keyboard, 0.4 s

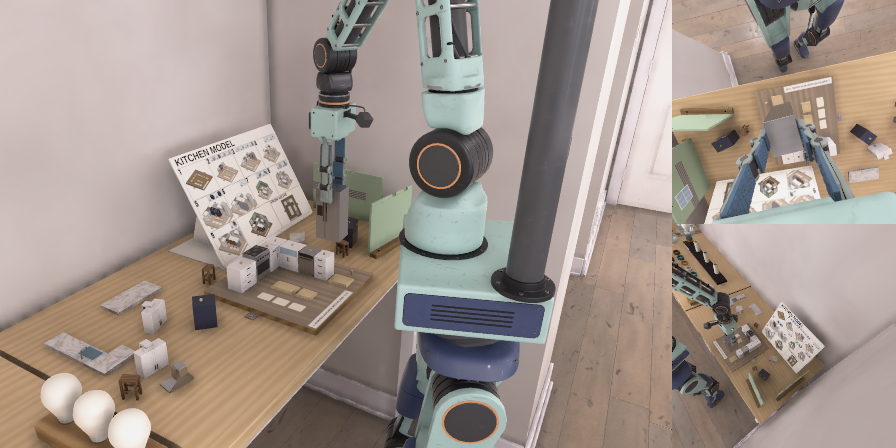R -2 409 1090, -1 100 1, -44 1 -90, 45. Base. Camera 662, 1 41 91, 100 -1 0

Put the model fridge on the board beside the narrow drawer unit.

> d27 f54 w5 e3 x6
